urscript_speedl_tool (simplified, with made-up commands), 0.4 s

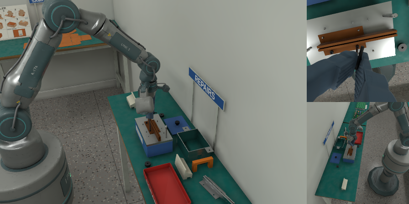R -40 729 1059, -2 100 0, -20 0 -98, 3. Base. Camera 898, -2 53 85, 100 3 0

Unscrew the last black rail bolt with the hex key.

speedl(in_tool([-0.004, 0.005, -0.001, 0.01, 0.00, 2.21]), a=5)
rq_move(255)
set_base([0.000, 0.000, 0.000])
